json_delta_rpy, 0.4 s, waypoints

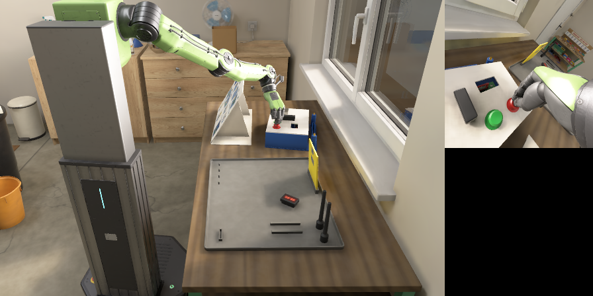R 363 -623 115, 2 -2 -100, -90 -44 -1, 0, tips 15 43 124, 23 49 125, 6 48 124, -10 40 59. Base. Camera -1144 -593 825, 86 13 -49, 14 -99 -2

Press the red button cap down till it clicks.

{"arm": {"position": {"x": 0.4, "y": 1.6, "z": -7.1}, "rotation": {"roll": 0.0, "pitch": -0.9, "yaw": 2.9}, "thumb": {"thumb_x": 2.1, "thumb_y": 14.2, "thumb_z": -5.4}, "index": {"index_x": -1.5, "index_y": -5.8, "index_z": -2.5}, "middle": {"middle_x": -0.8, "middle_y": -5.7, "middle_z": -3.0}, "ring": {"ring_x": 0.0, "ring_y": 0.9, "ring_z": -1.7}}}
